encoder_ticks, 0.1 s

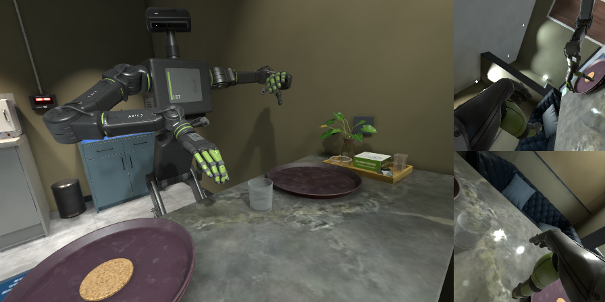R joints 51 49 -73 120 14 -70 69, 490 -156 148, 22 -1 -97, 97 11 22, 96, tips 15 -12 123, 21 104 125, 4 106 125, -13 107 122, -27 102 103. L joints 110 84 -120 119 3 25 59, 443 196 355, 54 -53 -65, -9 73 -68, 55, tips 15 -12 125, 21 -81 126, 4 -82 125, -13 -82 122, -28 -85 109. Torso joints 454. Camera 963 -451 363, -77 59 -25, 62 78 -8
2623,2600,1213,3413,2213,1248,2835,96,15,-12,123,21,104,125,4,106,125,-13,107,122,-27,102,103,3295,3001,683,3406,2081,2336,2724,55,15,-12,125,21,-81,126,4,-82,125,-13,-82,122,-28,-85,109,454

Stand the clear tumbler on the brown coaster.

2670,2491,1198,3344,2278,1208,2796,96,15,-12,123,21,105,124,4,106,125,-13,107,122,-28,104,102,3293,3002,683,3406,2084,2337,2720,55,15,-11,125,21,-82,126,4,-82,125,-13,-81,122,-28,-85,109,455
